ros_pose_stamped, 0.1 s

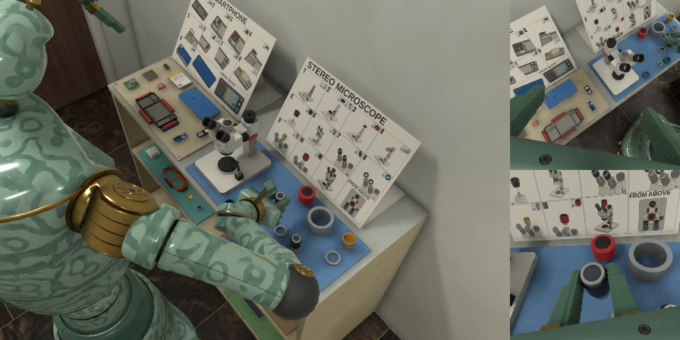R 450 -295 128, 83 -5 -55, -3 -100 3, 28. L 453 175 496, 40 -46 -79, -85 -50 -14, 110. Base. Camera -123 -657 1139, 48 37 -80, 61 -79 0
right_pose: {position: {x: 0.4504, y: -0.2954, z: 0.1283}, orientation: {x: 0.880, y: -0.007, z: 0.474, w: 0.022}}
right_gripper: {position: 0.0276}
left_pose: {position: {x: 0.4530, y: 0.1748, z: 0.4964}, orientation: {x: 0.812, y: -0.488, z: 0.305, w: 0.098}}
left_gripper: {position: 0.1100}
base: {forward: 0.0000, left: 0.0000, turn_left: 0.000}

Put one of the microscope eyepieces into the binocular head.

right_pose: {position: {x: 0.4730, y: -0.2632, z: 0.1612}, orientation: {x: 0.864, y: 0.049, z: 0.501, w: 0.027}}
right_gripper: {position: 0.0000}
left_pose: {position: {x: 0.4532, y: 0.1749, z: 0.4963}, orientation: {x: 0.812, y: -0.488, z: 0.305, w: 0.098}}
